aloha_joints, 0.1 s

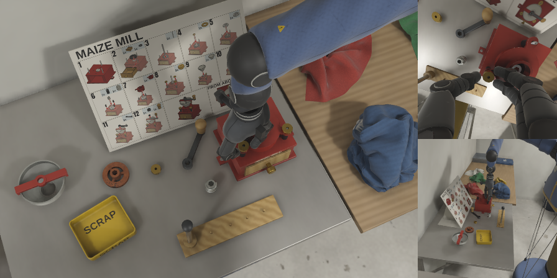R joints 110 41 -127 125 -62 -1 -113, 601 -216 144, -1 0 -100, 21 -98 0, 25, tips 0 -25 177, 15 23 178, -15 23 178. Torso joints 770. Base. Camera 249 67 1213, 35 -19 -92, -50 -86 -1
[1.914, 0.707, -2.215, 2.187, -1.088, -0.014, -1.964, 0.17, 0.000, -0.025, 0.177, 0.015, 0.023, 0.178, -0.015, 0.023, 0.178, 0.770, 0.000, 0.000, 0.000]

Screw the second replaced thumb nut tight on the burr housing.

[1.931, 0.700, -2.243, 2.188, -1.064, -0.012, -2.403, 0.17, 0.000, -0.024, 0.177, 0.015, 0.024, 0.179, -0.015, 0.023, 0.178, 0.771, 0.000, 0.000, 0.000]
